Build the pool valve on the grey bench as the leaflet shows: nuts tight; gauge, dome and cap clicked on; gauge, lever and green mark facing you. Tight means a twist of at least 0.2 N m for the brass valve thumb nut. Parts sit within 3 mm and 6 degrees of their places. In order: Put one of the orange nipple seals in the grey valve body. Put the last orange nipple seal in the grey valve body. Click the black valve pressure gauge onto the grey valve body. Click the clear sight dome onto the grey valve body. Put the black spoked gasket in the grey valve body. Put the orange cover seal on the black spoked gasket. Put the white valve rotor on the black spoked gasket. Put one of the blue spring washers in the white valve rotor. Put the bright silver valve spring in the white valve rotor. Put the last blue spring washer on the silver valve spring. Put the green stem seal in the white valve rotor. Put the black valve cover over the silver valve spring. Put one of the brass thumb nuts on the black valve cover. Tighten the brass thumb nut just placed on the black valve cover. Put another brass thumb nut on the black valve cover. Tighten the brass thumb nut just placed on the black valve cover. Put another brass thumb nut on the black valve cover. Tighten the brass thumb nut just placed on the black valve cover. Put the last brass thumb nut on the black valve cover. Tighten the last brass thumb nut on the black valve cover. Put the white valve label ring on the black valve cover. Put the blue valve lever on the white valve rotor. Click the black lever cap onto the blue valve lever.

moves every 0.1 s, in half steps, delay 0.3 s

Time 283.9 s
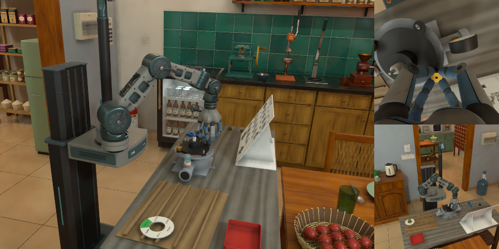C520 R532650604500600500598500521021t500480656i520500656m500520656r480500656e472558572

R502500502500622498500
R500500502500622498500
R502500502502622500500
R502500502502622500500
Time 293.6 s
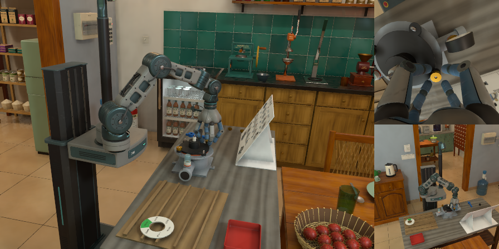C520 R532650604500600500597500525040t500471657i529500657m500530657r470500657e473558572

R500500500500378500500
R500500500498380500500e496502502
R500500500500380498500
R500500500500378500500
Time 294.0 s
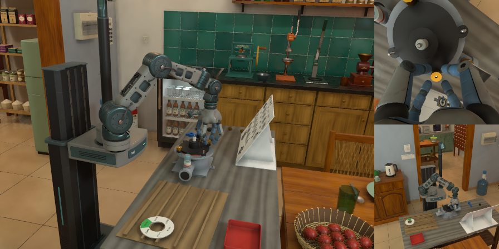C520 R532650604500600500541500591040t500471657i529500657m500530657r470500657e473557572

R500500500500378500500
R500500502500380500500
R500498500500380498500e496504500
R500500500500380498500
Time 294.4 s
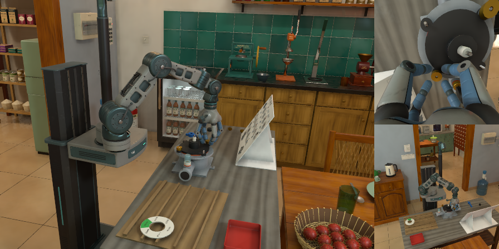C520 R532650604500600500455500589040t500471657i529500657m500530657r470500657e473557572

R500500500500380500500
R500500500500386500500
R500500500500428500500
R498498500500474500500
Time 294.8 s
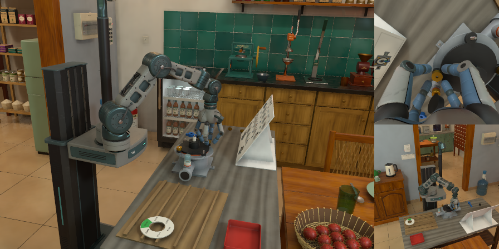C520 R532650604500600500402500521040t500471657i529500657m500530657r470500657e473557572

R500500500
hold
hold
Rt500511500i489500500m500489500r511500500
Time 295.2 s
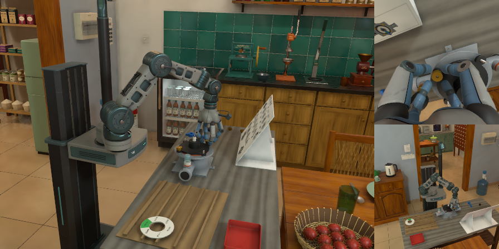C520 R532649604500600500402500478040t500471657i529500657m500530657r470500657e473556572

Rm500488500
Rt500510500i490500500m500489500r511500500
R500500500500508500500t500500499i497500498m500497498r502500498
R500500500500550500500t500502497i492500495m500493495r505500496
R500500500500594500500t500504496i490500494m500491494r506500495
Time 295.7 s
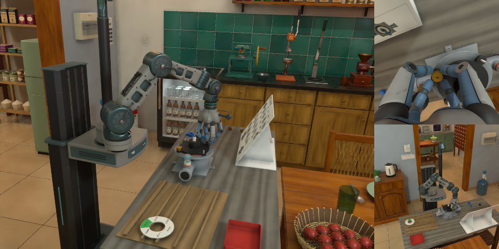C520 R532650604500600500402500479025t500479657i523500658m500523658r477500657e473556572

R500500500500616498500r507500496e494508500
R500498502500622500500t500505498i490500496m500491496r508500497
R500498502500622500500t500505498i489500495m500490495r509500496
R502498502500622500500t500506498m500489495
